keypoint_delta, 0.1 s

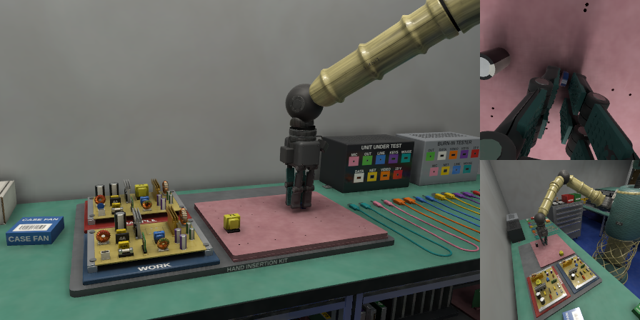R 150 306 901, 0 100 0, 35 0 -94, 14. Camera 359, 1 23 97, 100 -3 0

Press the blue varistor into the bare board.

R500501500502500496499500505
